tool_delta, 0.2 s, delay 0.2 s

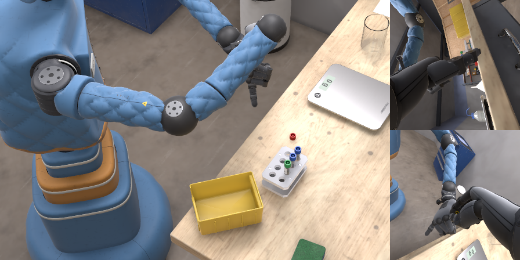R 71 1253 1238, 1 100 2, -16 -2 99, 2, tips 18 43 121, 24 56 124, 6 66 128, -14 43 56. L 134 1341 1216, 89 16 -43, 36 36 86, 0, tips 104 -55 75, 25 -45 55, 6 -42 50, -14 -44 55. Camera 1409, -6 78 62, 100 7 0

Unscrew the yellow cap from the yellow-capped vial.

R501492501502502475498t503522488i498484493m500473487r500500500 L492495499530495492500t500500500i500500499m500497501r500499497
